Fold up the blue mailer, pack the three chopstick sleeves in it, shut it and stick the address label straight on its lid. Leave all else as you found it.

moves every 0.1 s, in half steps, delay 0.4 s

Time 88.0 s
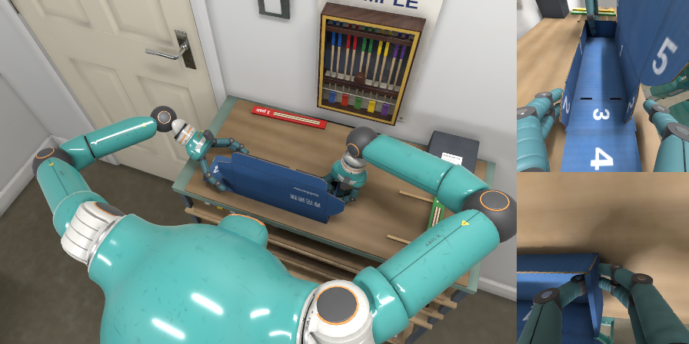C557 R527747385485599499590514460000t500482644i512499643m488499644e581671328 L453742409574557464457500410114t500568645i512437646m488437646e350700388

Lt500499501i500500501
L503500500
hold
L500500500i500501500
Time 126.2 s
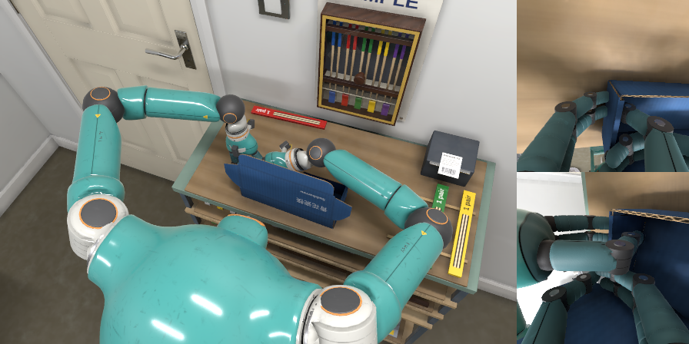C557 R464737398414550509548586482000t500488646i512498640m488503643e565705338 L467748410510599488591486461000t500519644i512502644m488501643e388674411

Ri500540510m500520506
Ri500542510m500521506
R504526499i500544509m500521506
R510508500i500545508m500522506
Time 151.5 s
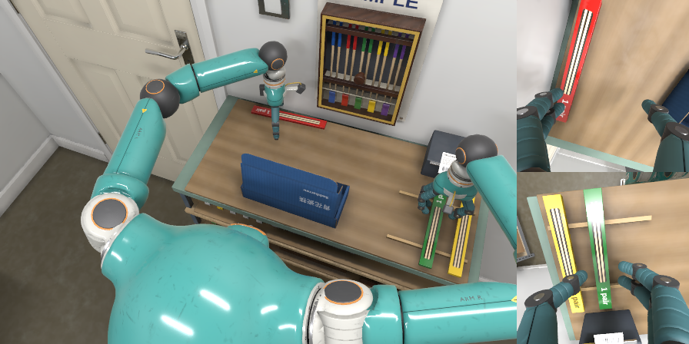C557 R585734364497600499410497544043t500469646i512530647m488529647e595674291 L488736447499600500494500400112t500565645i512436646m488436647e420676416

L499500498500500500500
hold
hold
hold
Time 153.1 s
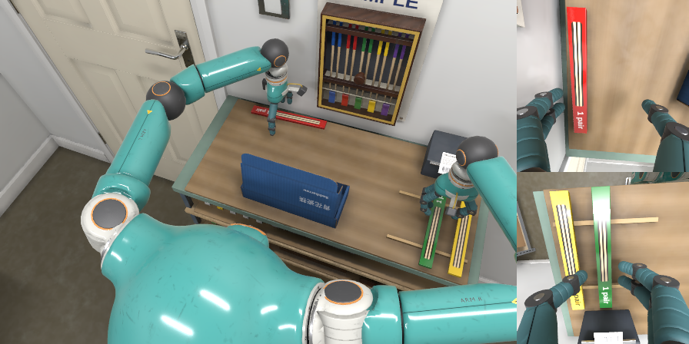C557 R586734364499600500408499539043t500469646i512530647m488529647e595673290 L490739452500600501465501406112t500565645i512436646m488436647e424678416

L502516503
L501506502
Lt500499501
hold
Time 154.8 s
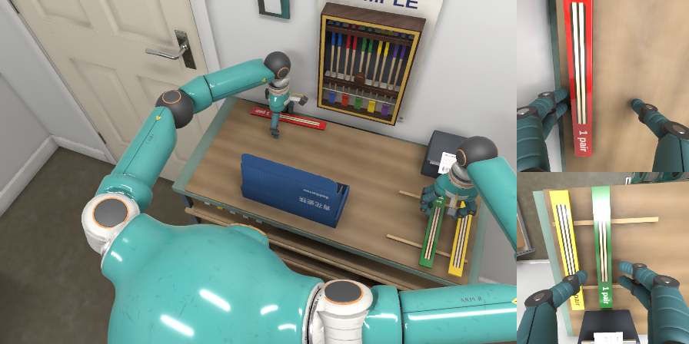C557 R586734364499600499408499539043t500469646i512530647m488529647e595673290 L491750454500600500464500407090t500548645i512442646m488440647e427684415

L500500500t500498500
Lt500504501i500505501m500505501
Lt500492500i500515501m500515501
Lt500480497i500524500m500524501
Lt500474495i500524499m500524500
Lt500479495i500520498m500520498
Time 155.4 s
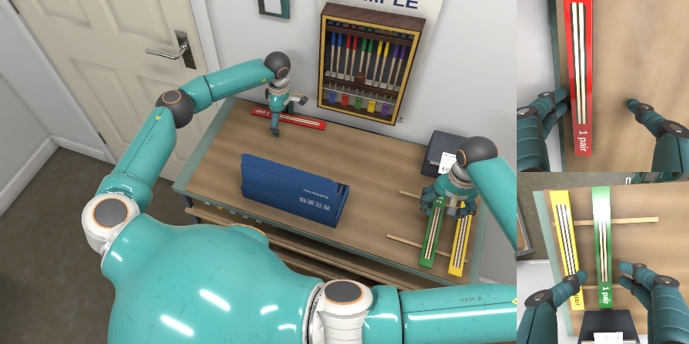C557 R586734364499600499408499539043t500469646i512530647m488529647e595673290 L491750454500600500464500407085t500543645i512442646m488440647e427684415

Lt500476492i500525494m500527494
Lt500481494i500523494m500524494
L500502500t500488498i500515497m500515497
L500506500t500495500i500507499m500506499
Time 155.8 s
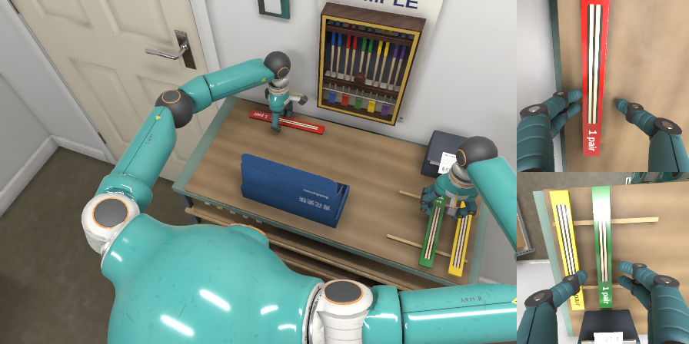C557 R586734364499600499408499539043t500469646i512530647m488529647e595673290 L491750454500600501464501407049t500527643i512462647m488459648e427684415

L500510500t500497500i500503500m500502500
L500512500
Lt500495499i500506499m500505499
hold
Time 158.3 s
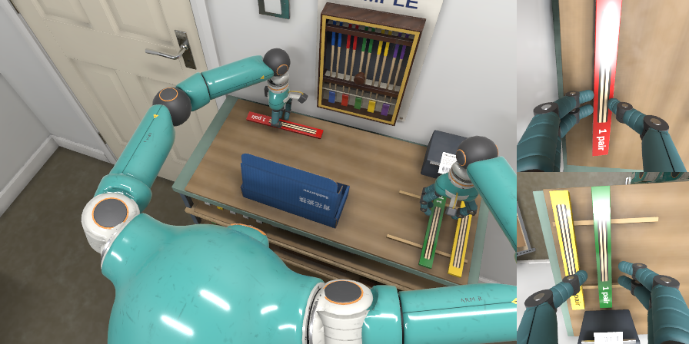C557 R586734364499600499408499539043t500469646i512530647m488529647e595673290 L491747453500600501464501407020t500516644i512479646m488478645e426682415

Lt500505501i500498501
hold
hold
L508508497
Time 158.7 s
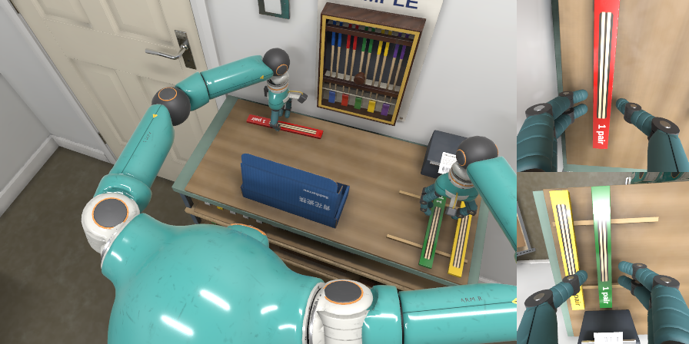C557 R586734364499600499408499539043t500469646i512530647m488529647e595673290 L490746453500600501464501407042t500529645i512470646m488470646e426682415

L514516495
L510522497
L504522499
L500516500
hold
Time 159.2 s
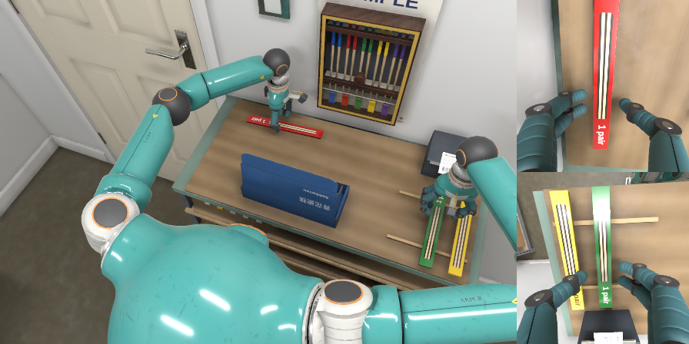C557 R586734364499600499408499539043t500469646i512530647m488529647e595673290 L491747453500600500464501407046t500532646i512469647m488469646e426683415

hold
hold
L500508500t500496500i500504500m500504500
L500506500t500495500i500505500m500505500
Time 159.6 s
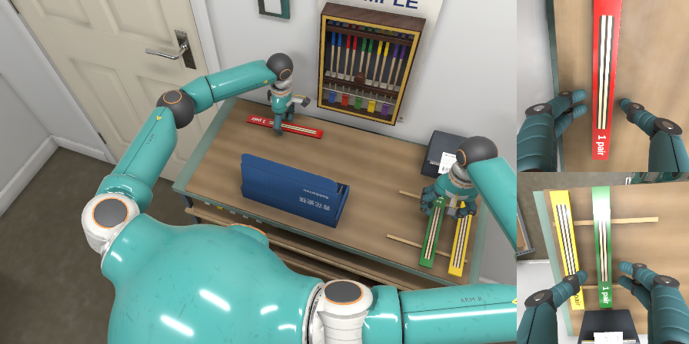C557 R586734364499600500408499539043t500469646i512530647m488529647e595673290 L493750452500600501464501407046t500532646i512469647m488469646e428684414

hold
Lt500495500i500505500m500505500
Lt500495500i500505500m500505500
Lt500494500i500505500m500505500
Li500505500m500505500
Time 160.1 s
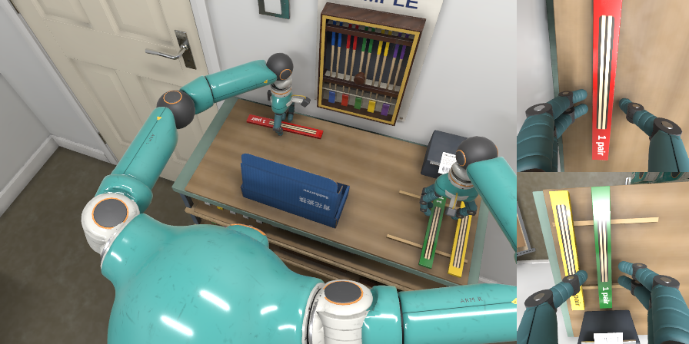C557 R586735364499600499408499539043t500469646i512530647m488529647e595674290 L493750452500600500464501407044t500532646i512470647m488471646e428684414

Lt500494500i500505500m500505500
Lt500494499i500505500m500505500
Lt500494499i500505500m500505500
Lt500499499i500505500m500499500
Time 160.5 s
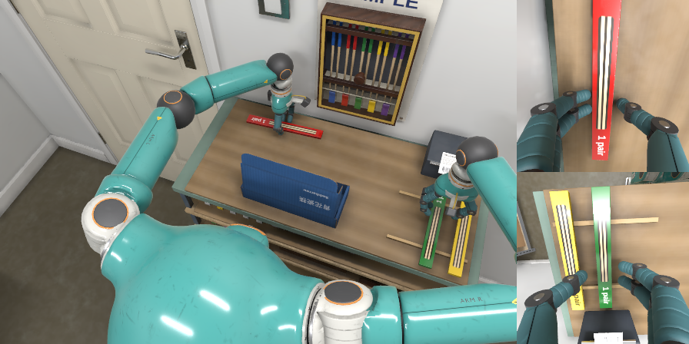C557 R586734364499600499408499539043t500469646i512530647m488529647e595674290 L493750452500600500464500407034t500528646i512476647m488477646e428684414

Lt500496499i500502499m500502499
L498504501t500490497i500505498m500506498
L498494501t500485495i500508497m500510497
L497478500t500485495i500509497
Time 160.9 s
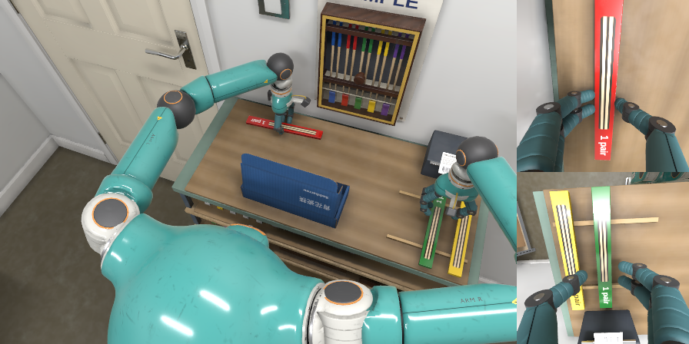C557 R586734364499600499408499539043t500469646i512530647m488529647e595673290 L493750452500600500464500407027t500525646i512481647m488482647e428684414

L494452489m500510497
L490434473t500487496
L489432451
L493444430
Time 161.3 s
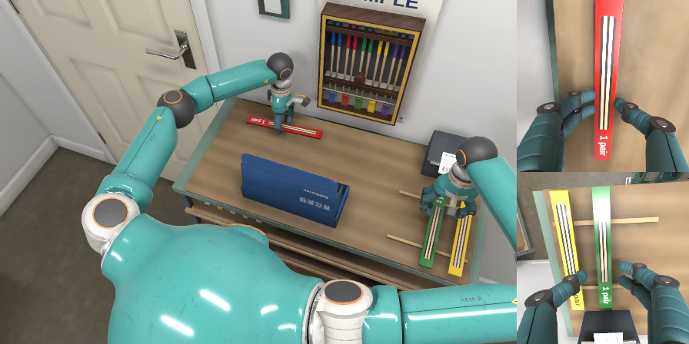C557 R586735364499600499408499539043t500469646i512530647m488529647e595674290 L493749452500600500464500407025t500524645i512482646m488482646e428684414

L503464413498502501500
L511484400497502502500
L516494394494502502500
L520496393494504502500e512490499
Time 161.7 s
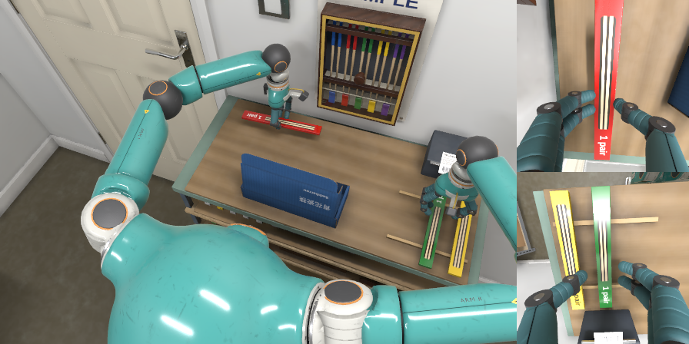C557 R586734364499600500408499539043t500469646i512530647m488529647e595673290 L491736444500600501464501407025t500523645i512482646m488482646e422677416

L521500395492504503500
L523502393492504503500
L524498395494506502500
L522500402492506503500
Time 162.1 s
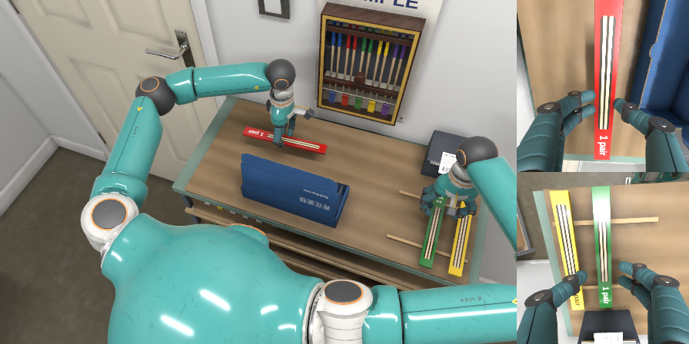C557 R586734364499600499408499539043t500469646i512530647m488529647e595673290 L493732423500600499462499407025t500523645i512482646m488482646e418674417

L513502440
L503502480
L499500498
hold
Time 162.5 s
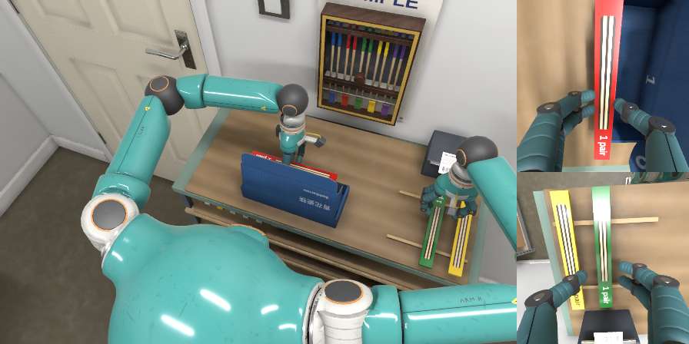C557 R586734364499600499408499539043t500469646i512530647m488529647e595674290 L498732399497600494459494409025t500523645i512482646m488482646e425673415

hold
hold
L493524490489500506500
L487546480480500510500
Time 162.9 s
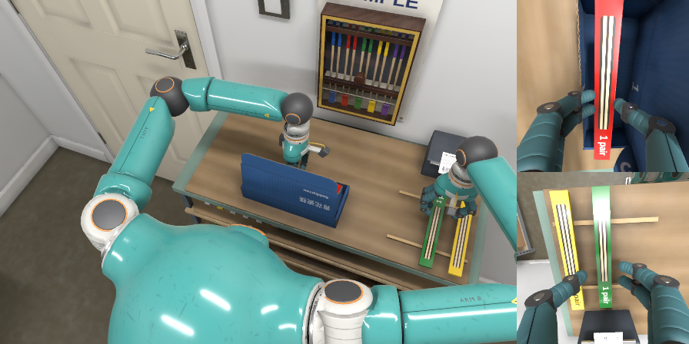C557 R586734364499600499408499539043t500469646i512530647m488529647e595674290 L499732394496600493458492410024t500523645i512482646m488482646e428673415

L487558480482500509500
L492556483486498505500
L495546486492500503500
L496534491
L496520495
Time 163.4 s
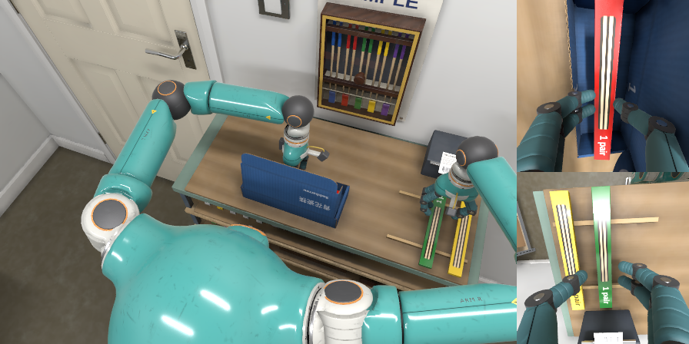C557 R586734364499600499408499539043t500469646i512530647m488529647e595674290 L497737392493599485459483410024t500523645i512482646m488482646e428678415

hold
hold
hold
L500500500500500500500
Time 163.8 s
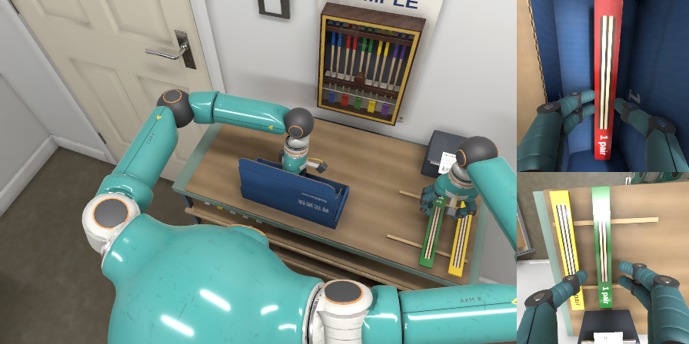C557 R586734364499600500408499539043t500469646i512530647m488529647e595674290 L496746388490597479459477412024t500523645i512482646m488482647e428684415

hold
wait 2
Lt500489497m500509497
Lt500496499i500504499m500504499
Lt500501500i500499500m500499500
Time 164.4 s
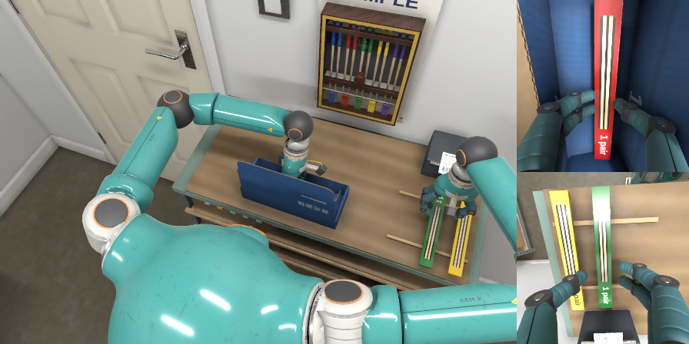C557 R586734364499600499408499539043t500469646i512530647m488529647e595674290 L496747388490597479459477412024t500523645i512482646m488482647e428684415

Lt500502500i500498500m500498500
Lt500503500i500497500m500497500
Lt500503500i500496500m500496500
Lm500496500
Lt500503500m500495500
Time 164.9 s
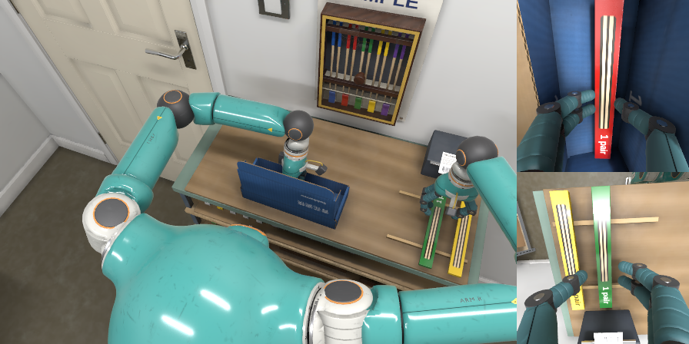C557 R586734364499600499408499539043t500469646i512530647m488529647e595674290 L496747388490597479459477412027t500525646i512481647m488482647e428684415

Lt500503499i500498500
Lt500503499m500496500
Lt500503499
Lm500496500
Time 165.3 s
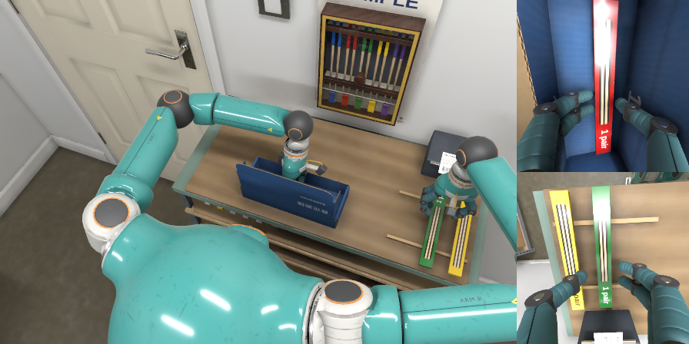C557 R586734364499600499408499539043t500469646i512530647m488529647e595674290 L496747388490597479459477412031t500527646i512477647m488479647e428684415

Lt500503500
hold
Li500501500
Lt500501501i500503500m500501500
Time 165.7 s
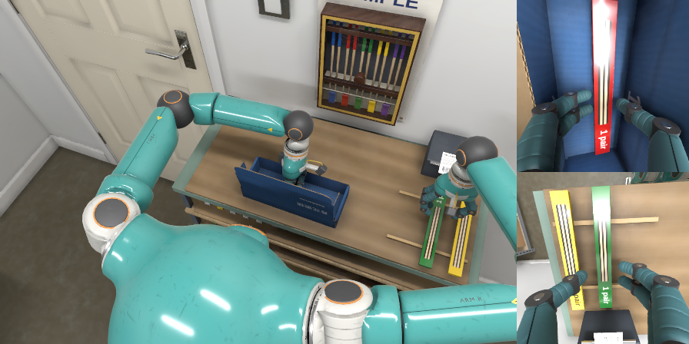C557 R586734364499600499408499539043t500469646i512530647m488529647e595674290 L496747388490597479459477412034t500528645i512476647m488478647e428684415

L500502500494500502500t500491501i500511500m500510500
L499504498486500505500t500489501i500512500m500512500
L496506495485500506500t500488500i500507500m500507500
L496504495485500506500t500489500i500506500m500505500
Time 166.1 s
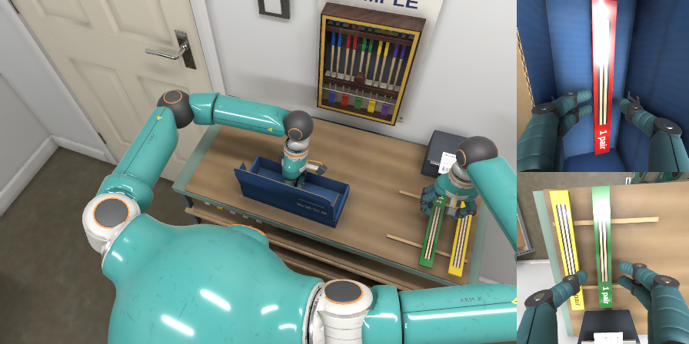C557 R586734364499600499408499539043t500469646i512530647m488529647e595674290 L496747388490597479459477412036t500529645i512476647m488477647e428684415

L496502495486500508500t500498499i500502499m500502499
L498500494486500508500t500499498i500503498m500503498
L498500494485500506500t500495498i500506498m500506498
L498502494486500505500t500493498i500506499m500506499
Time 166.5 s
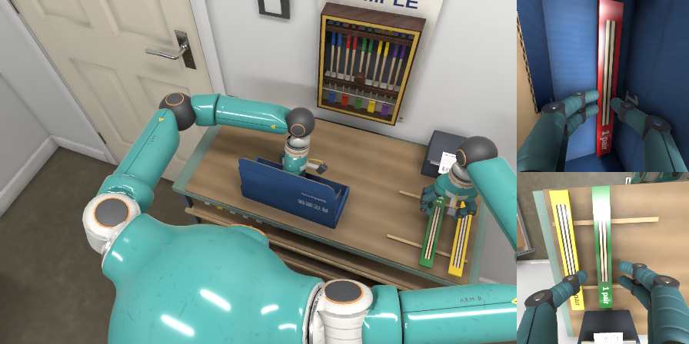C557 R586734364499600499408499539043t500469646i512530647m488529647e595674290 L495748387487595471460468414014t500518646i512486647m488487647e429686414

L498502497491500504500t500498501i500499501m500499501
L499500498t500502501i500498501m500498501
Lt500497499i500502499m500502499
Lt500501501i500499501m500499501
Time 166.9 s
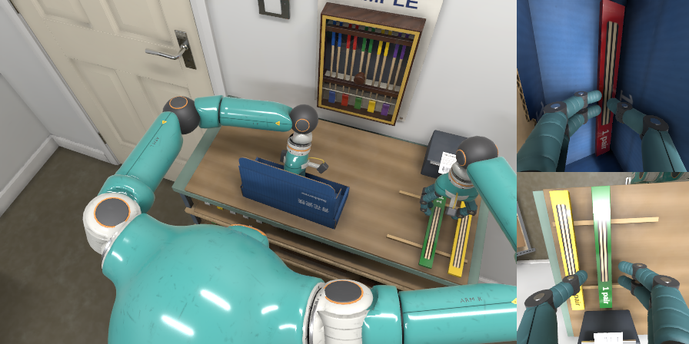C557 R586734364499600499408499539043t500469646i512530647m488529647e595674290 L495748386482590460462456418005t500513644i512491645m488491645e430689414

L501498502502500499500t500498500i500501500m500501500
L507474512517500492500t500508502i500492502m500492502
L512442526537500483500t500527503i500472503m500472503
L515424541546498478500t500537502i500461502m500461502
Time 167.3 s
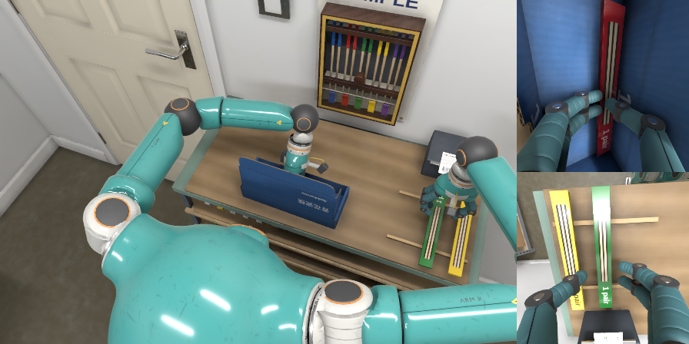C557 R586734364499600499408499539043t500469646i512530647m488529647e595674290 L494748385481589458463454420001t500511644i512492645m488492645e431690413

L514426552540496480500t500538499i500460499m500460499
L512450573521494485500
L510480594502490489500t500513498m500486498
L499498603488486487500
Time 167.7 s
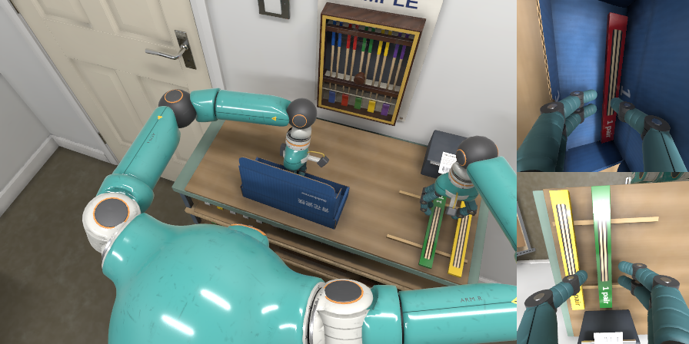C557 R586734364499600499408499539043t500469646i512530647m488529647e595674290 L496740390489596475460472413032t500526647i512477649m488477648e429684414

L483502602481482484500
L457502587473474480500
L430502567465464473500
L412502553462460469500e367536502
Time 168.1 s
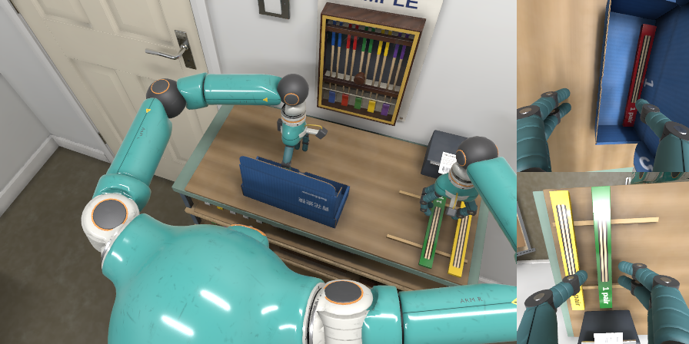C557 R586735364499600499408499539043t500469646i512530647m488529647e595674290 L499731407501599485463487408095t500557645i512445647m488445647e425676416

L406502545459460468500e367536489
L403502534460462470500e375536479
L402506523464464472500
L405510493472472479500
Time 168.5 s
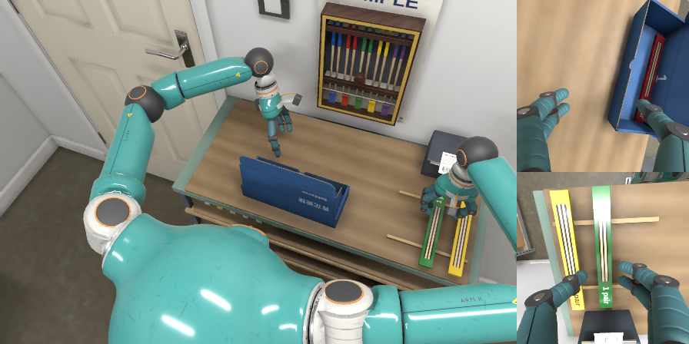C557 R586735364499600500408499539043t500469646i512530647m488529647e595674290 L489731424523591466481470406097t500558645i512444647m488444647e409682418

L413512460483484488500
L421512437492494496500
L428514426
L431514424
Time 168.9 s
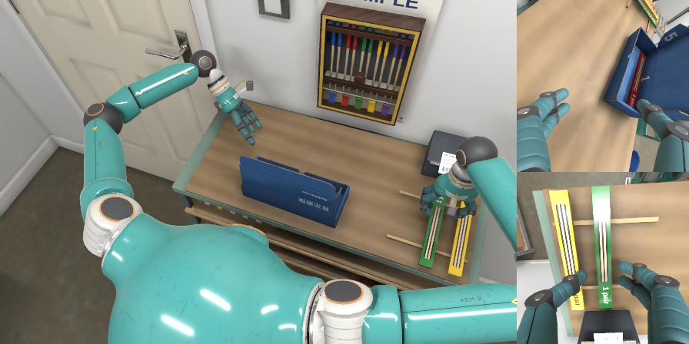C557 R586735364499600499408499539043t500469646i512530647m488529647e595674290 L468732431553572454497447415097t500558645i512444647m488444647e380690414

L432514426e429458445
L453508450
L483504480
hold
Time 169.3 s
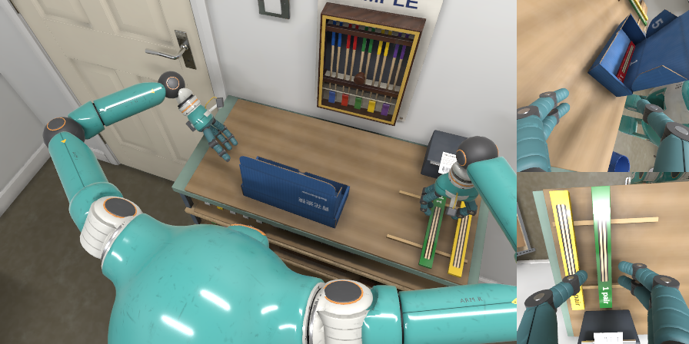C557 R586734364499600500408499539043t500469646i512530647m488529647e595674290 L451734417557567453500443418097t500558645i512444647m488444647e358689403

hold
hold
hold
R495528496
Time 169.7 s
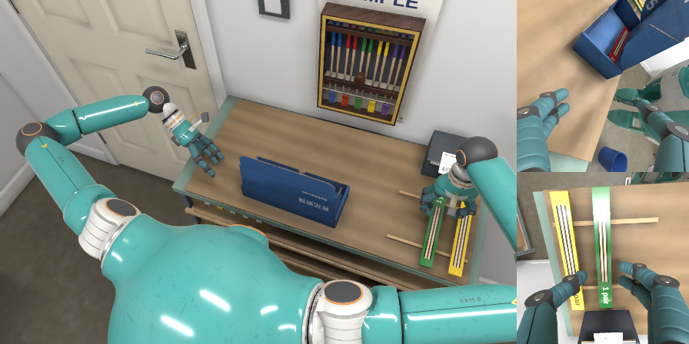C557 R586734364499600499408499539043t500469646i512530647m488529647e595674290 L443736408557567453500443418097t500558645i512444647m488444647e348682394

R492554493
R495554494
R498538497
R499530498
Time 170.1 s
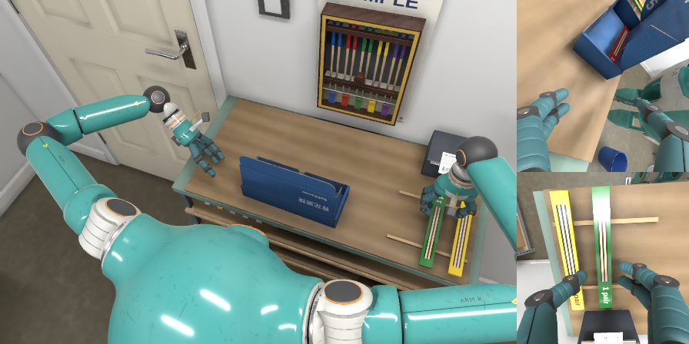C557 R586735364499600500408499539043t500469646i512530647m488529647e595674290 L443736408557567453499443418097t500558645i512444647m488444647e348683395

R499526498
R500516500
hold
hold
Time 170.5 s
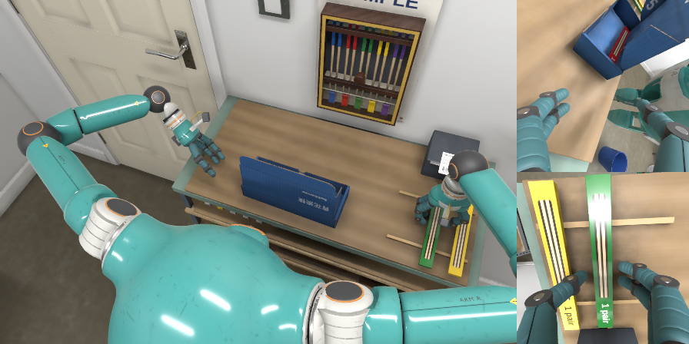C557 R585745363499600499408499539043t500469646i512530647m488529647e595677289 L443736408557567453499443418097t500558645i512444647m488444647e349683395

hold
Rt500505500i500495500m500495500
hold
Rt500505500i500495500m500495500
Rt500505500i500495500m500494500
Rt500505500i500495500m500495500
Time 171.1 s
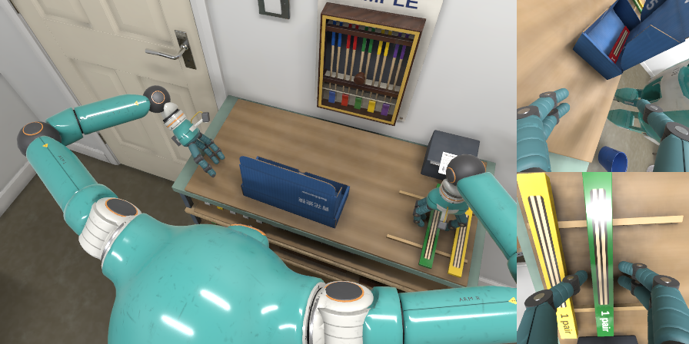C557 R585748363499600499408499539043t500469646i512530647m488529647e595678290 L443736408557567453499443418097t500558645i512444647m488444647e349683395

Rt500505500i500495500m500494500
Rt500501500i500495500m500499500
Rt500503499i500498499m500497499
Rt500509497i500495498m500494498
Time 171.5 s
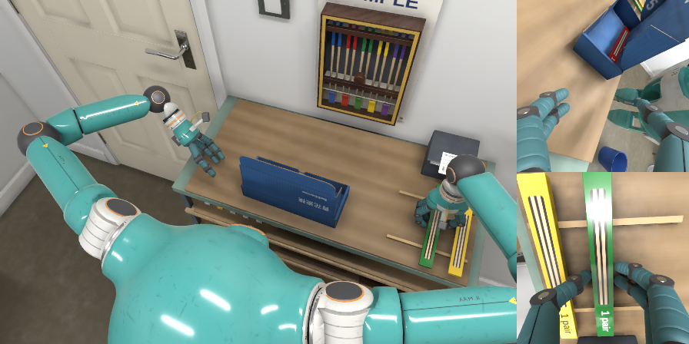C557 R585748363499600499408499539030t500476646i512523647m488523647e595678290 L443736408557567453499443418097t500558645i512444647m488444647e349683395

Rt500514495i500492497m500490497
Rt500514495i500491497m500490497
Ri500490497m500489496
hold
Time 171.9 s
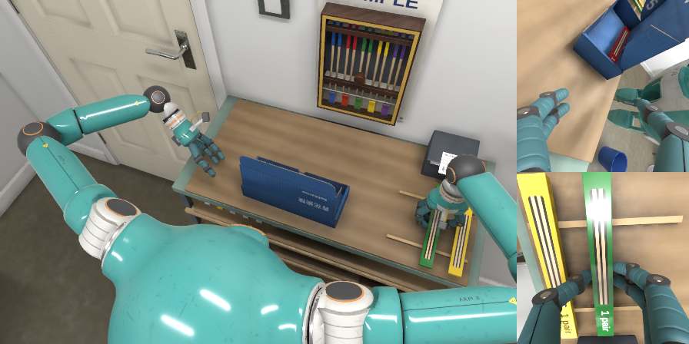C557 R585748363499600499408499539027t500477646i512521647m488521647e595678289 L443736408557567453499443418097t500558645i512444647m488444647e349683395

hold
hold
hold
hold
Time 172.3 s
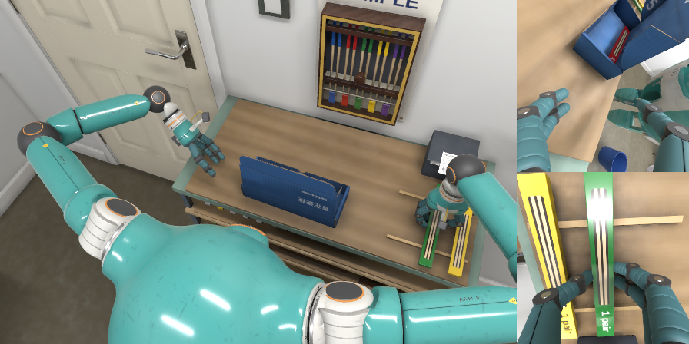C557 R585748363499600499408499539025t500479645i512521646m488520647e595678289 L443736408557567453499443418097t500558645i512444647m488444647e349683395

hold
R500488500
R499474498
R494454485
R488440467500504500500
R484440442499522498500
R482450422497540500500
